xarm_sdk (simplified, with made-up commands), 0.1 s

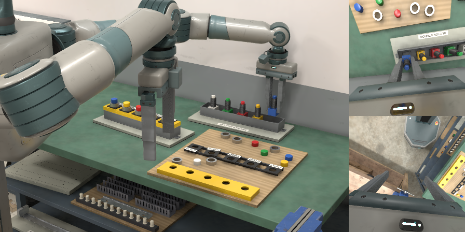R 496 -165 312, 0 0 -100, 0 100 0, 128. L 663 657 85, 0 0 -100, -95 31 0, 28. Base. Camera 807 -1221 820, -24 89 -38, 97 25 0
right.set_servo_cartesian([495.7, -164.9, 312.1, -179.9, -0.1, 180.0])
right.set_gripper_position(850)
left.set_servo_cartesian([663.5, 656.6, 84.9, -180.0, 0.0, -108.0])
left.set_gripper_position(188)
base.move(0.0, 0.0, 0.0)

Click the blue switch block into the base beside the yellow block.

right.set_servo_cartesian([495.1, -165.4, 311.3, -180.0, -0.1, 180.0])
left.set_servo_cartesian([663.0, 656.6, 75.9, -179.9, 0.5, -107.8])
left.set_gripper_position(0)
base.move(0.0, 0.1, 0.0)
